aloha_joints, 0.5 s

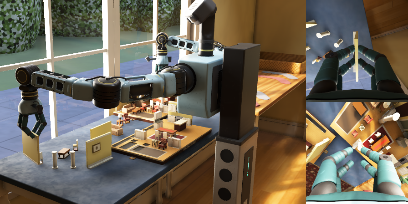R joints 94 66 -81 95 -87 102 -108, 482 -357 201, 0 0 -100, 73 -69 0, 16, tips 19 -17 131, 19 16 131, -19 16 131, -19 -17 131. L joints 84 72 -74 63 -96 98 61, 477 567 157, 0 0 -100, 32 95 0, 1, tips 19 7 130, 19 -10 131, -19 -9 131, -19 8 130. Torso joints 650. Base. Camera -652 1514 671, 52 -81 -27, -84 -54 1
[1.465, 1.252, -1.296, 1.095, -1.681, 1.707, 1.071, 0.01, 0.019, 0.007, 0.130, 0.019, -0.010, 0.131, -0.019, -0.009, 0.131, -0.019, 0.008, 0.130, 1.636, 1.157, -1.414, 1.652, -1.527, 1.782, -1.884, 0.15, 0.019, -0.017, 0.131, 0.019, 0.016, 0.131, -0.019, 0.016, 0.131, -0.019, -0.017, 0.131, 0.650, 0.000, 0.000, 0.000]

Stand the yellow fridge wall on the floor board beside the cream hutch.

[1.561, 1.275, -1.209, 1.523, -1.591, 1.920, 1.270, 0.00, 0.019, -0.009, 0.122, 0.019, 0.016, 0.116, -0.019, 0.015, 0.116, -0.019, -0.015, 0.117, 1.635, 1.157, -1.414, 1.651, -1.527, 1.782, -1.885, 0.15, 0.019, -0.017, 0.131, 0.019, 0.016, 0.131, -0.019, 0.017, 0.131, -0.019, -0.016, 0.131, 0.650, 0.000, 0.000, 0.000]
